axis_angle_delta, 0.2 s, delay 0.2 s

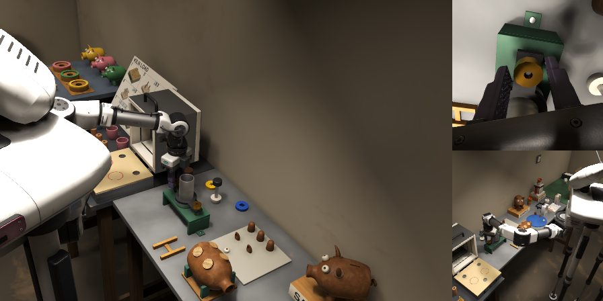R 758 63 104, -1 0 -100, 100 1 -1, 38. Base. Camera -212 -686 1012, 73 42 -53, 54 -83 8

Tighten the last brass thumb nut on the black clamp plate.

position: 0.0 0.0 0.0; rotation: 0.00 0.00 1.00 17.6
base: 0.0 0.0 0.0
